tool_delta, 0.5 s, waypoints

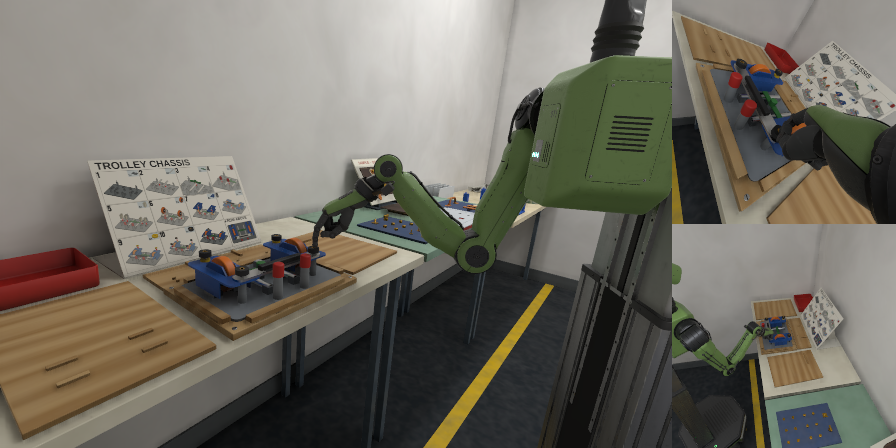R 15 281 865, -5 100 1, -100 -5 4, 0, tips 33 78 94, 30 96 125, 5 40 64, -10 37 59. Base. Camera 383, 2 26 97, 100 -6 0

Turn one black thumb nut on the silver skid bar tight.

R504471512505501498500t500501500i500515496m500500500r500500500 B500500500
